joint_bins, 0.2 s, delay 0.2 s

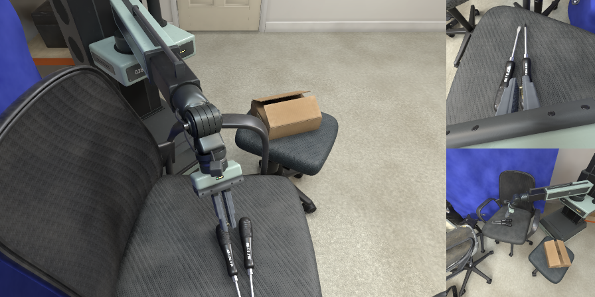R joints 19 135 -2 -59 3, 795 -260 624, 49 -19 -85, -36 -93 1, 10. Torso joints 343. Camera 1037 -524 1251, -49 50 -72, 71 70 0

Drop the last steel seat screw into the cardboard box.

117 129 131 129 120 1 128
